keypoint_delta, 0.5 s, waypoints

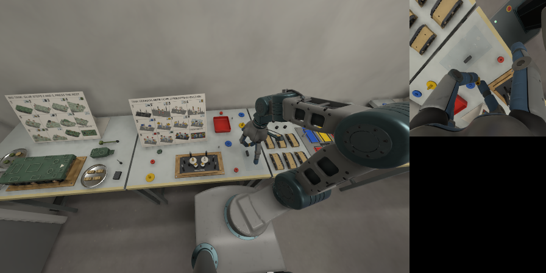R 229 595 373, 0 100 0, -99 0 -13, 5, tips 0 -12 157, 98 0 156, 0 12 157, -99 0 156. Base. Camera 755, 0 82 58, 100 0 0

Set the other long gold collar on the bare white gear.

R299538472491501505505501495t500505497i500500500m500490495r500500500 B500500500
